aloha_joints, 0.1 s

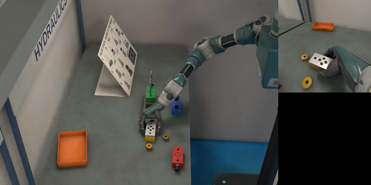R joints 51 24 -80 87 27 -38 86, 573 108 28, -3 57 -82, 100 5 0, 48, tips 16 15 125, 21 78 125, 4 77 125, -12 76 121, -27 74 109. Torso joints 798. Base. Camera 509 1411 1334, 7 -77 -64, -100 -8 -1
[0.890, 0.425, -1.394, 1.514, 0.477, -0.662, 1.503, 0.50, 0.016, 0.015, 0.125, 0.021, 0.078, 0.125, 0.004, 0.077, 0.125, -0.012, 0.076, 0.121, -0.027, 0.074, 0.109, 0.798, 0.000, 0.000, 0.000]

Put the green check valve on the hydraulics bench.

[0.914, 0.440, -1.383, 1.561, 0.503, -0.702, 1.499, 0.69, 0.015, 0.007, 0.124, 0.021, 0.088, 0.125, 0.004, 0.087, 0.125, -0.012, 0.086, 0.121, -0.027, 0.088, 0.109, 0.798, 0.000, 0.000, 0.000]
